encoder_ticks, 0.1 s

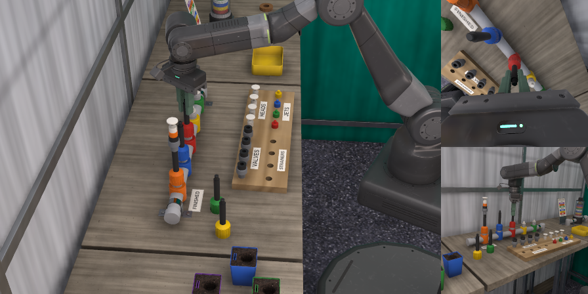R joints -36 45 53 0 82 -47, 600 315 149, 0 0 -100, 99 -12 0, 14. Torso joints 404. Base. Camera -189 1369 1063, 43 -66 -62, -85 -53 -1
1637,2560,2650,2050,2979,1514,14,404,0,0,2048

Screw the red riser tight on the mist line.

1636,2562,2648,2046,2984,1834,8,404,0,0,2048
